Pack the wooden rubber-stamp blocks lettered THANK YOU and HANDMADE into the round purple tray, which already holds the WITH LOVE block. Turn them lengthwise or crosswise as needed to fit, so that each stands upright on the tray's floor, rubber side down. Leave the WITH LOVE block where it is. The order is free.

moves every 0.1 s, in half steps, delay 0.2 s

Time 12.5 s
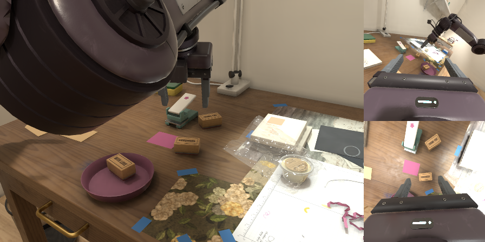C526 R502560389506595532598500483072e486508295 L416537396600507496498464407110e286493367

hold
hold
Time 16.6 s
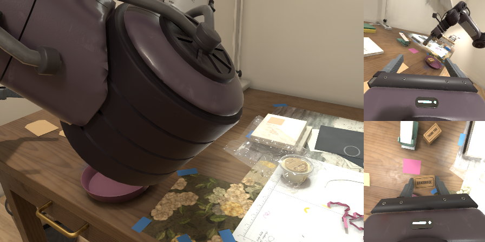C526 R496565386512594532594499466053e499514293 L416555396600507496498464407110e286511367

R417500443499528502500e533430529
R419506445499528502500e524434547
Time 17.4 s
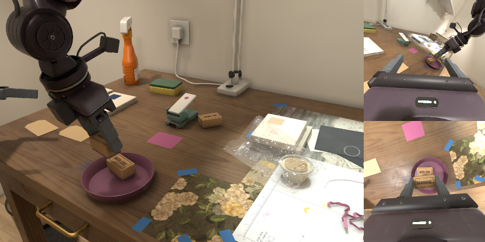C526 R465569365523594525573500432053e508489306 L416555396600507496498464407110e286511367

R500504497500502500500
R500500497
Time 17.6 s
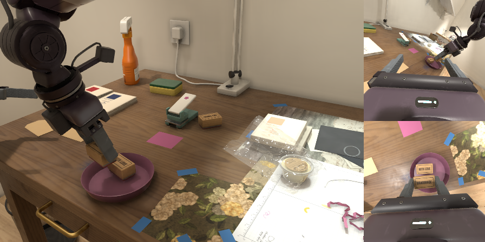C526 R464572364523594524571500429053e507489309 L416555396600507496498464407110e286511367

hold
hold
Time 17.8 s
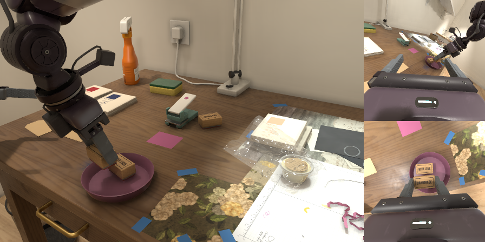C526 R464573364524594523570500429053e507489309 L416555396600507496498464407110e286511367

hold
R501510496
R502522494e501498498
R501530496e501492506
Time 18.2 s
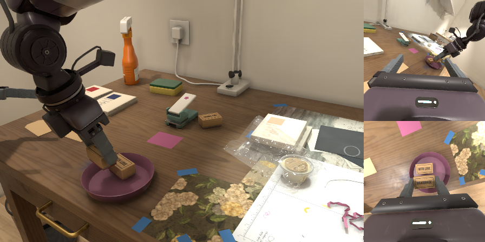C526 R464573364524594523570500429053e507489309 L416555396600507496498464407110e286511367

R500532500e499500504
R500528500
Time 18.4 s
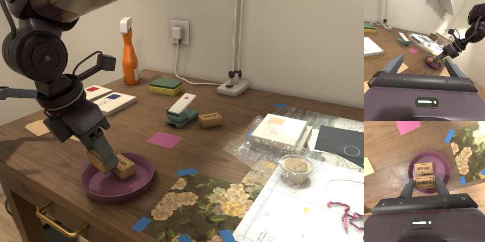C526 R464576363524594523570500429053e507489309 L416555396600507496498464407110e286511367

R500524497
R500516497
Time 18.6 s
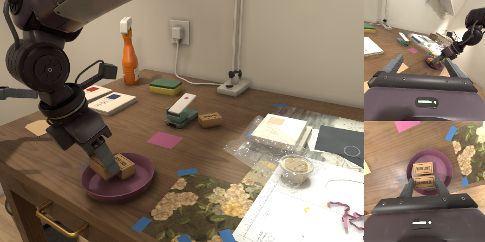C526 R464579363524594523570500429053e507489310 L416555396600507496498464407110e286511367

R500510497500500500510
R500504497500500500505
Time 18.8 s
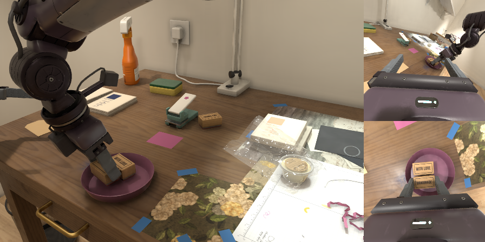C526 R464582363524594523570500429053e507490309 L416555396600507496498464407110e286511367

hold
hold
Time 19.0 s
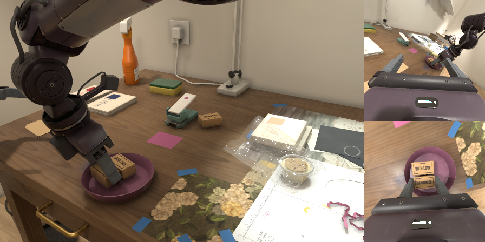C526 R464584363524594523570500429053e507491309 L416555396600507496498464407110e286511367

hold
hold
